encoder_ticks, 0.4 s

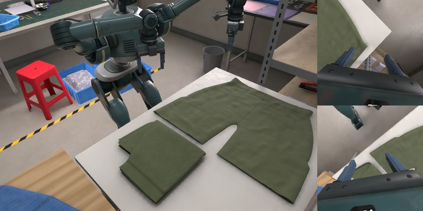R joints 131 37 -104 113 -56 89 -83, 360 -124 1004, 0 0 -100, 44 90 0, 87. L joints 135 46 -126 88 -60 91 -121, 479 293 1002, 0 0 -100, -44 90 0, 87. Torso joints 267. Base. Camera 1043 -703 1525, -58 51 -63, 69 72 -4
3539,2474,859,3336,1411,3059,1107,87,3587,2572,617,3053,1360,3086,671,87,267,0,0,2048

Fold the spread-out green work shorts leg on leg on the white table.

3518,2473,796,3341,1369,2998,1274,76,3520,2566,624,3034,1329,3043,855,76,267,0,0,2048
